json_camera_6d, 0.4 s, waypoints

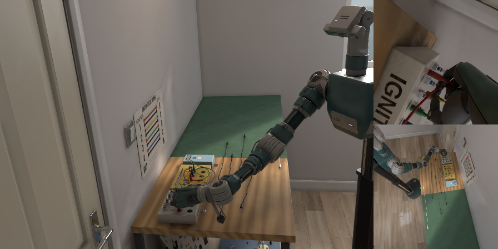R -31 291 1480, -33 1 95, -91 28 -32, 0, tips 17 35 106, 19 55 108, 7 45 64, -10 42 57, -22 42 52. Base. Camera 851, -8 -94 -34
{"arm": {"position": [-0.031, 0.291, 1.480], "rotation": [0.271, 0.959, 0.084, -0.905, 0.284, -0.315], "gripper": 0.000, "thumb": [0.017, 0.035, 0.106], "index": [0.019, 0.055, 0.108], "middle": [0.007, 0.045, 0.064], "ring": [-0.010, 0.042, 0.057], "little": [-0.022, 0.042, 0.052]}, "base": [0.000, 0.000, 0.000]}

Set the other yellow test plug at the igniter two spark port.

{"arm": {"position": [-0.030, 0.293, 1.481], "rotation": [0.272, 0.958, 0.085, -0.905, 0.285, -0.316], "gripper": 0.000, "thumb": [0.018, 0.039, 0.104], "index": [0.020, 0.051, 0.106], "middle": [0.007, 0.045, 0.064], "ring": [-0.010, 0.042, 0.057], "little": [-0.021, 0.041, 0.052]}, "base": [0.000, 0.000, 0.000]}
